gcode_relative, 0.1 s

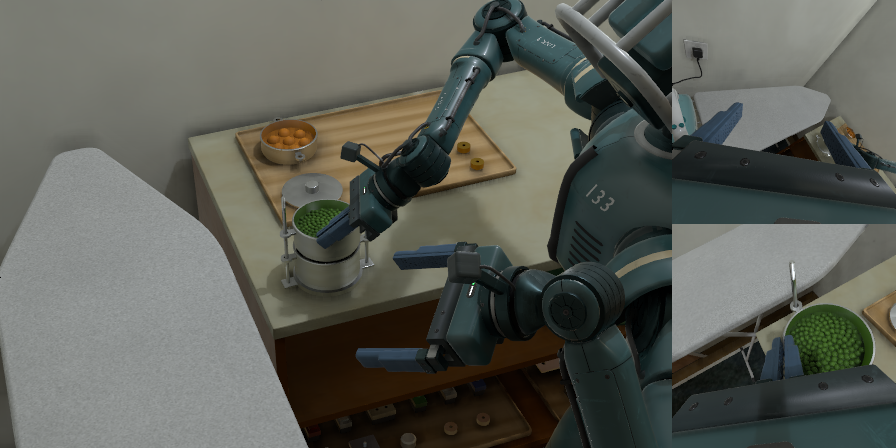R 482 -226 119, 73 4 -68, 7 -100 2, 4. L 363 312 450, 84 -37 -40, -27 -92 28, 110. Base. Camera 333 1161 1199, 8 -79 -60, -100 -8 -2

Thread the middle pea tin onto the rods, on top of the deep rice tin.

T1 G91 G1 X-0.6 Y-0.3 Z-1.6 A0.0 B0.0 C0.0 S0.0
